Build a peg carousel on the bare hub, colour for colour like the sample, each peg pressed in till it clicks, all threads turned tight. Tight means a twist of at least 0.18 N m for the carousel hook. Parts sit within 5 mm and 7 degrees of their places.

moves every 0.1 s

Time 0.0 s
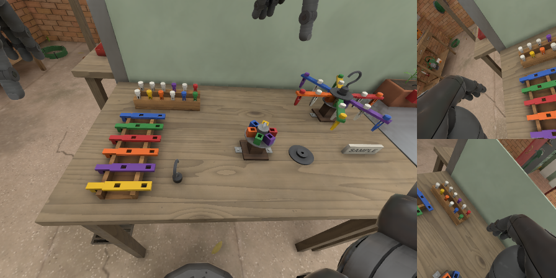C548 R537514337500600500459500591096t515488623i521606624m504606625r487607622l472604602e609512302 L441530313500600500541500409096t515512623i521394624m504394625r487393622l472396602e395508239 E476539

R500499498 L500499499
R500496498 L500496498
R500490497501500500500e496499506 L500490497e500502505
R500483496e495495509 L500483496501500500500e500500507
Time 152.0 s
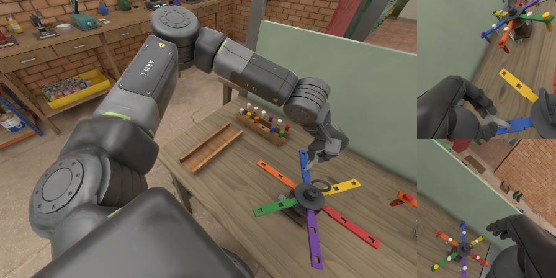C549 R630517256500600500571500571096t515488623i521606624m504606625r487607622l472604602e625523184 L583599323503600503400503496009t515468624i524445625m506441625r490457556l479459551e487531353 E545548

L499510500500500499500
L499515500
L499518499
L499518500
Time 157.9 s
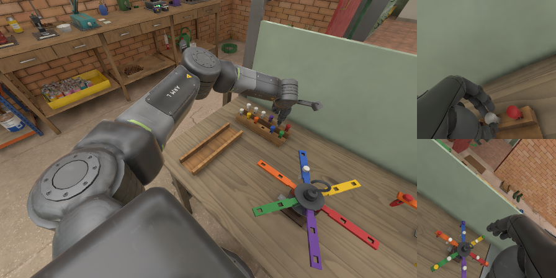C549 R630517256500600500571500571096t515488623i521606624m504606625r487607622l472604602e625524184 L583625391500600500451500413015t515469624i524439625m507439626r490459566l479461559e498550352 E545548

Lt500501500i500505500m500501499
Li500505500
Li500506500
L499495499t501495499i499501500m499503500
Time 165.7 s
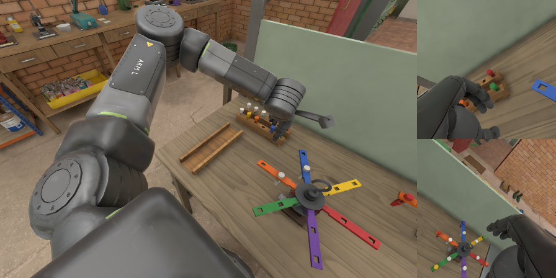C549 R630517256500600500571500571096t515488623i521606624m504606625r487607622l472604602e625523184 L564605354496600499441497419028t515475625i523432625m506432625r490461564l479461559e478531354 E545548

L503503553500504499500l500500501
L504502552501505498500r500499501
L503504552501505498500
L503505553500504498500r500499501
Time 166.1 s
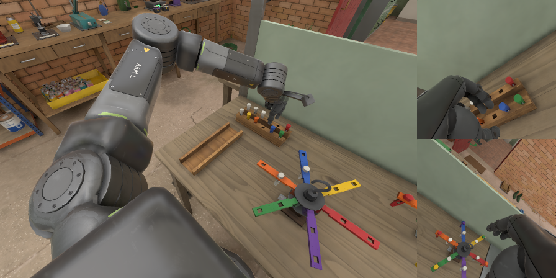C549 R630517256500600500571500571096t515488623i521606624m504606625r487607622l472604602e625524184 L566607377498600500436498424028t515475625i523432625m506432625r490460565l479461560e475535355 E545548

L503506552500504498500
L503508551501504498500
L503511546501504499500
L503514537500503499500
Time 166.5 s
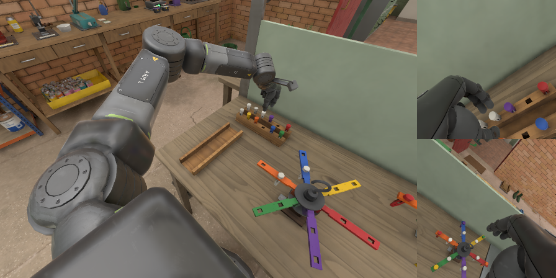C549 R630517256500600500571500571096t515488623i521606624m504606625r487607622l472604602e625524184 L567611399499600499431499427028t515475625i523432625m506432625r490460566l479461560e479541356 E545548

L502517523
L501517509501501499500
L500510501
hold
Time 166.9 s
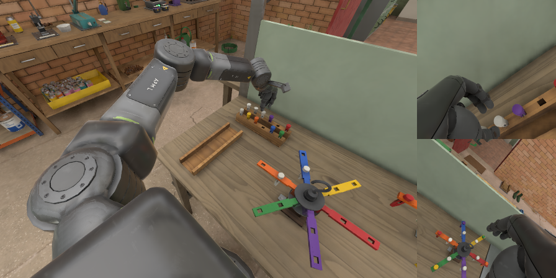C549 R630517256500600500571500571096t515488623i521606624m504606625r487607622l472604602e625524184 L568618406500600500430500429028t515475625i523432625m506432625r490460566l479461560e482547356 E545548

L500499499
hold
L500500499
L499506499
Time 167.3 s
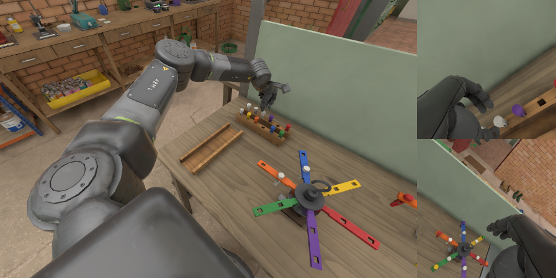C549 R630517256500600500571500571096t515488623i521606624m504606625r487607622l472604602e625524184 L568618406500600500430500429028t515475625i523432625m506432625r490460566l479461560e483547356 E545548

L499512499
L499514499
L499512499t500495500i500502500m500503500
L499508499t500493500i500504500m500505500
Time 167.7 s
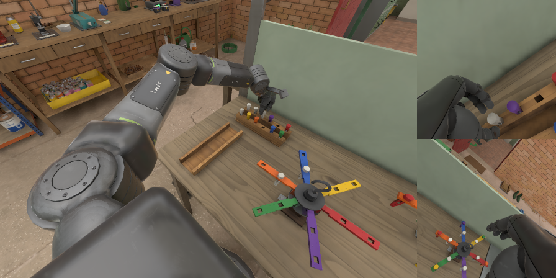C549 R630517256500600500571500571096t515488623i521606624m504606625r487607622l472604602e625524184 L568624405500600500430500429026t515474625i523433625m506433625r490460566l479461560e484550356 E545548

L499503499t500493499i500504500m500505500
Lt500494499i500505500m500506500
Lt500495500i500505500m500506500
Lt500499500i500505500m500503500
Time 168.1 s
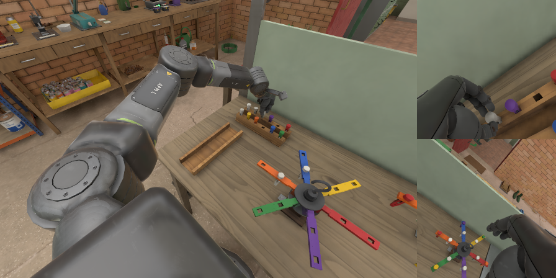C549 R630517256500600500571500571096t515488623i521606624m504606625r487607622l472604602e625524184 L568625405500600500430500429013t516467625i523439625m506439626r490460566l479461560e484550356 E545548

Lt499501500i500505500m500500499
Lt500495498i500501499m500503498
L500498500t501488497i499502499m500505498r500500498l500499498
L500490500t501488497r500500497l501500497
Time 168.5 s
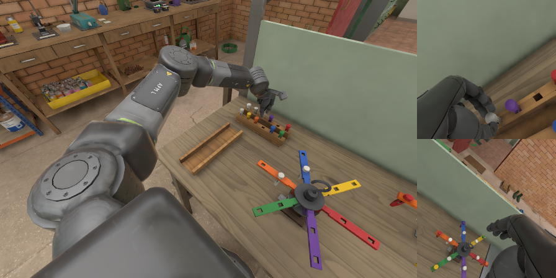C549 R630517256500600500571500571096t515488623i521606624m504606625r487607622l472604602e625524184 L568625406500600500430500429012t515467624i524440625m507440625r490460565l478461559e484550355 E545548

L499479499i499503499m499506498r500500497l501499497
L499465499i500505498r500500497l501499497e495479500
L499457496500499500500r500500497e495475500
L497459483500495500500r500500497l500500498e488475500
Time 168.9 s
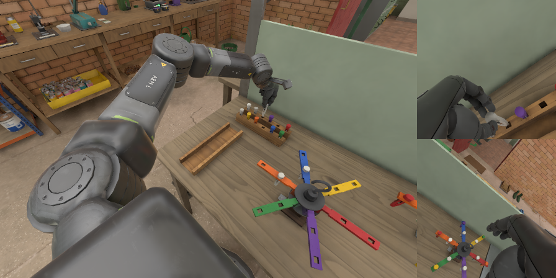C549 R630517256500600500571500571096t515488623i521606624m504606625r487607622l472604602e625523184 L568612405501600500430500428011t515466624i524440625m506440626r490460561l479460555e482542355 E545548

L495468468500491500500t501490497i499504499r500500497l500500498e486475499
L494475455500488500500t501489497m500507498l500500498
L492484447499486501500t501488496i499505498m500507497r500499498l500499498
L493486444499485500500t501487496l500499498
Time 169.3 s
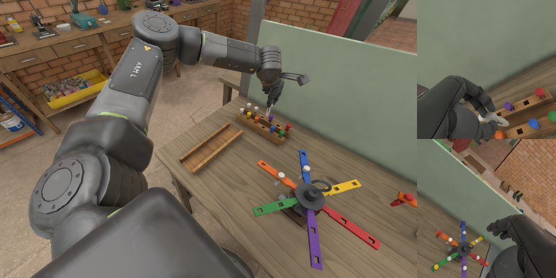C549 R630517256500600500571500571096t515488623i521606624m504606625r487607622l472604602e625523184 L566601387500600500443500418011t516466624i524440625m506440626r491460558l479460553e475532355 E545548

L493488444500485500500r499499498
L493490444500485501500m500507497r499499499l500499499
L493491443499485501500
L493491443499485500500r500498499
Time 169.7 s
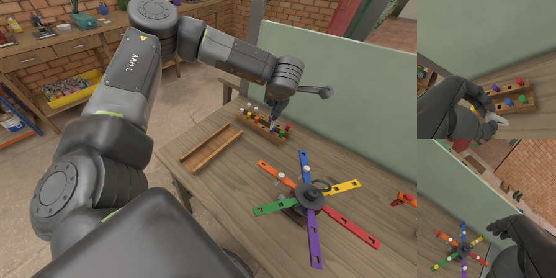C549 R630517256500600500571500571096t515488623i521606624m504606625r487607622l472604602e625523184 L563597364501600500463501407010t516466624i524440625m506440626r490458557l478458551e478526353 E545548

L492492442499484500500
L492492442499484501500e530484489
L493492443499485501500
L493493443500485501500
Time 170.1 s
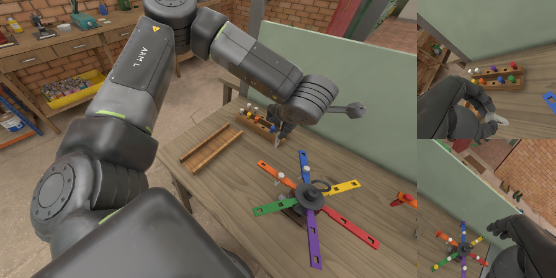C549 R630517256500600500571500571096t515488623i521606624m504606625r487607622l472604602e625524184 L560594340501600500485501401010t516466624i524440625m506440626r490457556l478458551e489520349 E545548

L493494443499484501500
L493495442499484501500
L492497442499485501500e543485471
L492498442499485501500e542480465
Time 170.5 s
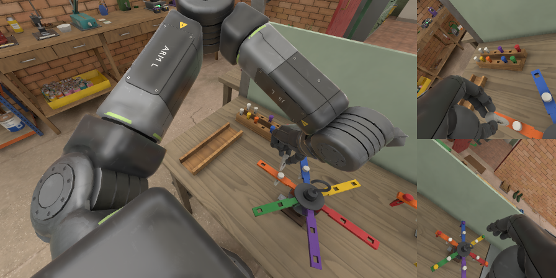C549 R630517256500600500571500571096t515488623i521606624m504606625r487607622l472604602e625524184 L557592316501600501508501400010t516466624i524440625m506440626r490457556l478458551e506516340 E545548

L492499445499485500500e539489466
L493506456499488500500e532500474
L495513471499492501500
L497516485
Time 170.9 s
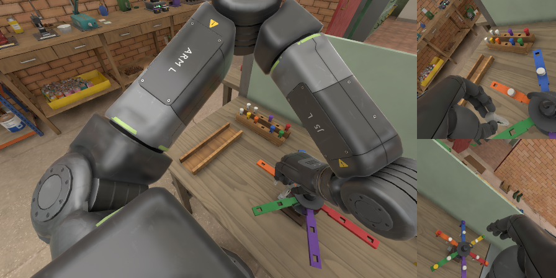C549 R630517256500600500571500571096t515488623i521606624m504606625r487607622l472604602e625524185 L555594298501600501525501403010t516466624i524440625m506440626r490457556l478458551e519513329 E545548

L498516494499498500500
L499510498
L499503499499500500500
hold
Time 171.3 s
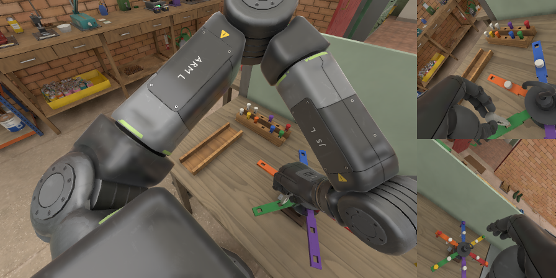C549 R630517256500600500571500571096t515488623i521606624m504606625r487607622l472604602e625523185 L555599296500600500527500404010t516466624i524440625m506440626r490457556l478458551e522516328 E545548

hold
Lt501485494i498506498m500508496
Lt501481493i498508498m500510496
Li498509497m499511495
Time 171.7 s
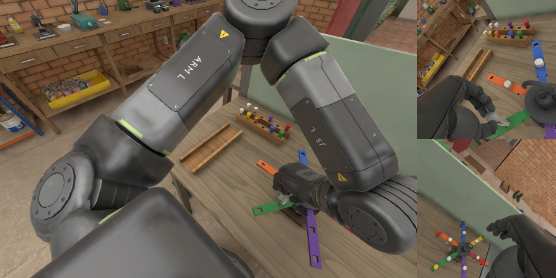C549 R630517256500600500571500571096t515488623i521606624m504606625r487607622l472604602e625523185 L555598296500600500527500404010t516465624i524440625m507440626r490457556l478458551e522516328 E545548

Lt501481493
hold
hold
L499499500502502502500
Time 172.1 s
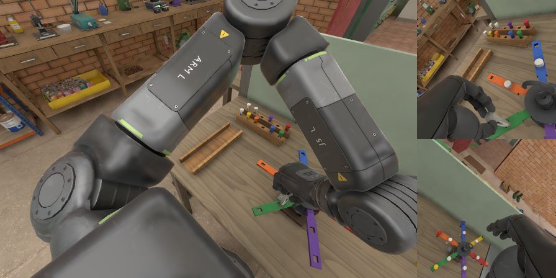C549 R630517256500600500571500571096t515488623i521606624m504606625r487607622l472604602e625523185 L555598296500600500527500404010t516465624i524441625m506440625r490457556l478458551e522516328 E545548

L500500500503503503500
L500504500502502502500
L499509500
L498513500
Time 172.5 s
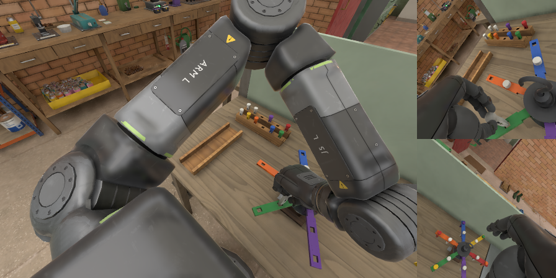C549 R630517256500600500571500571096t515488623i521606624m504606625r487607622l472604602e625523185 L555601296497600503524504403010t516465624i524441625m506440625r490457556l478458551e524517327 E545548

L498517500
L499518500
L499519499500499500500
L499519499500498500500
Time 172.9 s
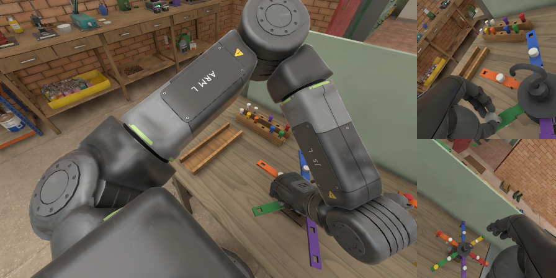C549 R630517256500600500571500571096t515488623i521606624m504606625r487607622l472604602e625523185 L555610296497600503525504403010t516465624i524441625m506440625r490457556l478458551e527523326 E545548

L499518499e506517502
L498516500500499498500e504520504
L497514500501500496500e502519506
L496511500501500496500
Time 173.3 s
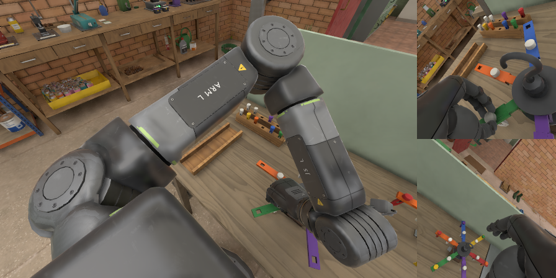C549 R630517256500600500571500571096t515488623i521606624m504606625r487607622l472604602e625524185 L555616296500600504526504404009t515465624i523441624m506441625r490457556l478458551e529530328 E545548

L497512500500500497500
L498512500
L498512500499500500500
hold
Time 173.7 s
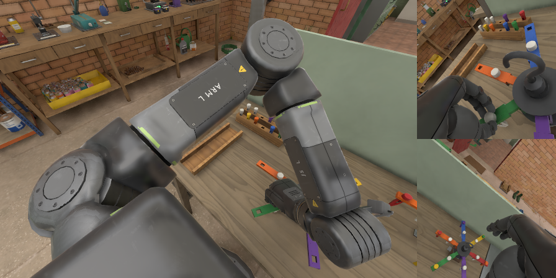C549 R630517256500600500571500571096t515488623i521606624m504606625r487607622l472604602e625524185 L555616296503600506527505404009t515466624i523442624m506441624r490457556l478458551e530531328 E545548

L499510500
L500503500498500504500
L502495501497500506500e500490496
L502491501498500505500
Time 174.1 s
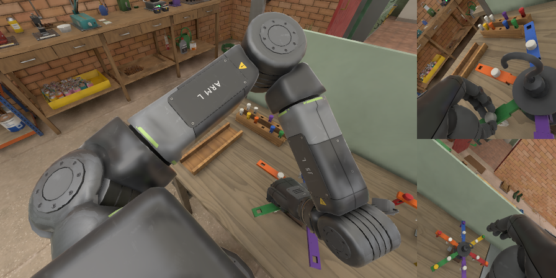C549 R630517256500600500571500571096t515488623i521606624m504606625r487607622l472604602e625523185 L555614296498600503526504404010t515465624i524441625m506441625r490457556l478458551e529529327 E545548

L502489501
L500492500
hold
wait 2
L497499500
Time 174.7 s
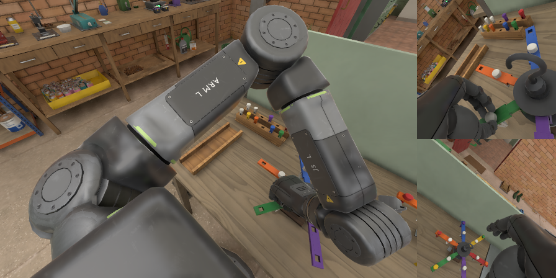C549 R629517256500600500571500571096t515488623i521606624m504606625r487607622l472604602e625523185 L555612296497600503526504404010t516465624i524441625m506440625r490457556l478458551e529527326 E545548

L496501499t501486496i499507498m500508497
L496503499t500495499i500502499m500503499
L497503500t500501500i500499500m500499500
Lt500501500m500499500
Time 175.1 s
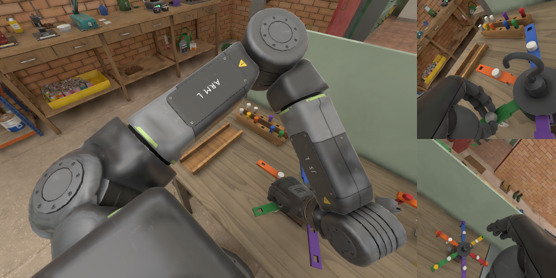C549 R629517256500600500571500571096t515488623i521606624m504606625r487607622l472604602e625523185 L555614296497600503526504404012t516466624i524440625m506439626r490457556l478458551e529528327 E545548

L499497500t500502500i499498500m500498500
L499488501i500498500m500498500
L499480505500501500500t500505500i500494500m500494500r500501501l500501501
L500479520499504500500t500506499i500495500r500500503l500500503
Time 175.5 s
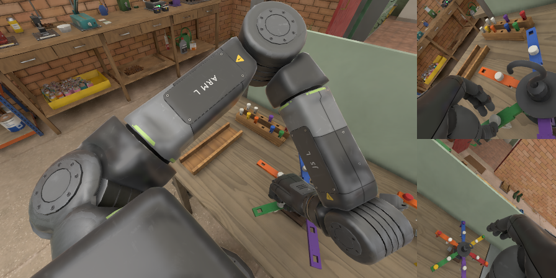C549 R630517256500600500571500571096t515488623i521606624m504606625r487607622l472604602e625523185 L555610297497600503526504403018t516469624i524436625m506436626r490457556l478458551e527525327 E545548

L501481537499507499500t500505500r500501504l500501504
L500487549499509499500r500503504
L501493555500511500500i500499500r500502505l501503504
L502497557500511500500m501500499r500500504l501502503
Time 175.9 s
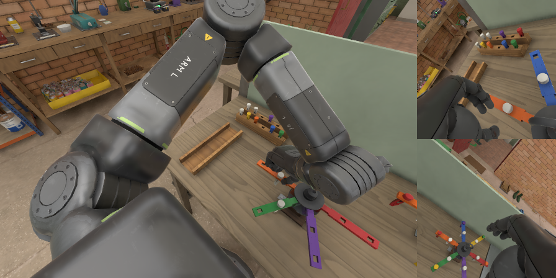C549 R629517256500600500571500571096t515488623i521606624m504606625r487607622l472604602e625523185 L556604316498600502513502401027t515474624i524433625m506432626r490460562l478460556e512520339 E545548

L502499556500511500500r500499503l501501503
L502500556500511499500r500500502e462499519
L502501556500511499500l500500502e464501516
L501501556500510499500r500501501l500500501e466504514
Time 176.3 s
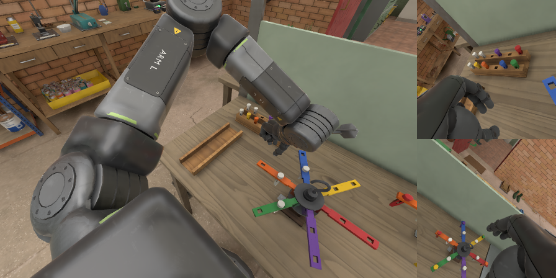C549 R630517256500600500571500571096t515488623i521606624m504606625r487607622l472604602e625524184 L557605340498600502497502400027t515474624i524432625m507433625r490460565l479461559e495521347 E545548

L501502555500510499500r500500501e469507512
L502502556500511499500e469514513
L502503556500511499500e470520513
L502503556500511499500
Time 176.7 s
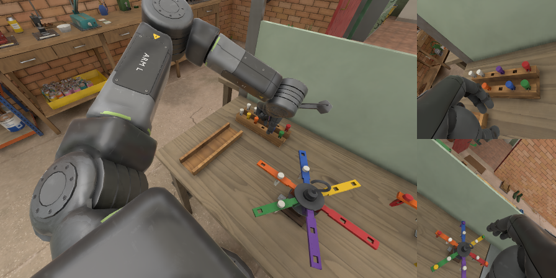C549 R630517256500600500571500571096t515488623i521606624m504606625r487607622l472604602e625524184 L558606364499600501481501402027t515474624i524432625m507433625r490460566l479461560e482526353 E545548

L502503556500511499500
L503504555500510499500
L502506555500510499500
L503507555500511499500
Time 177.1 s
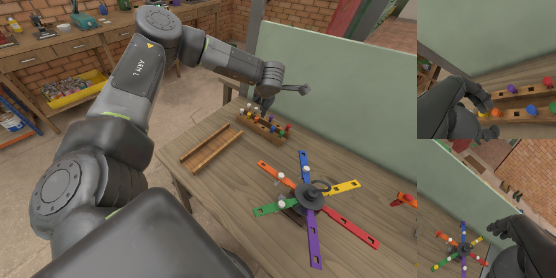C549 R630517256500600500571500571096t515488623i521606624m504606625r487607622l472604602e625524184 L559608389499600500466500406027t515474624i524432625m507433625r490460566l479461560e477532355 E545548

L503508554500511499500
L503511549500509499500
L503514542500508499500
L503517526500505499500
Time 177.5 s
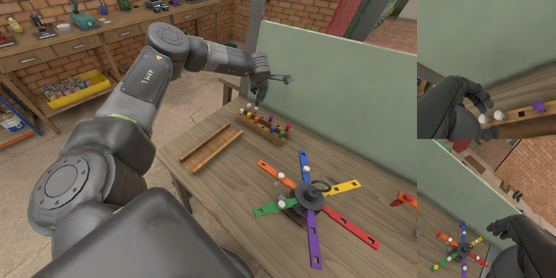C549 R630517256500600500571500571096t515488623i521606624m504606625r487607622l472604602e625524184 L560613410499600500453499412027t515474624i524432625m507432625r490460566l479461560e481540355 E545548

L502518511500502499500
L501511501
hold
hold
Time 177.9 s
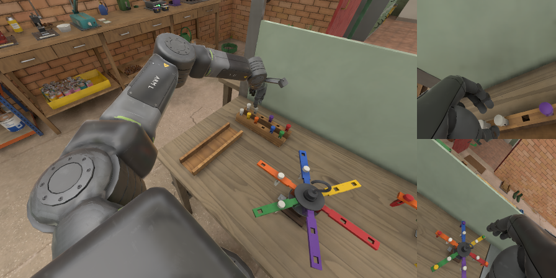C549 R630517256500600500571500571096t515488623i521606624m504606625r487607622l472604602e625524184 L560618413500600500451500413027t515474624i524432625m507432625r490460566l479461560e483544355 E545548

L500499499
L500500499
L500506499
L501511499
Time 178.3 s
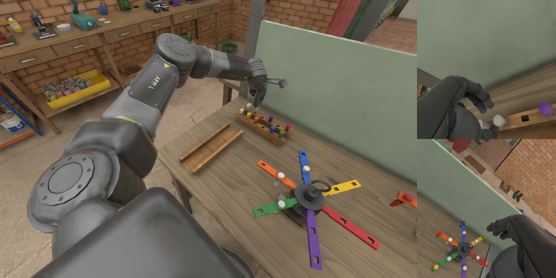C549 R630517256500600500571500571096t515488623i521606624m504606625r487607622l472604602e625524184 L561619413500600500451500413027t515474624i524432625m507432625r490460566l479461560e483544355 E545548

L500514499
L500512499t500497500i500502500m500502500
L499508499t500495500i500504500m500504500
L499504499t500495500m500504500
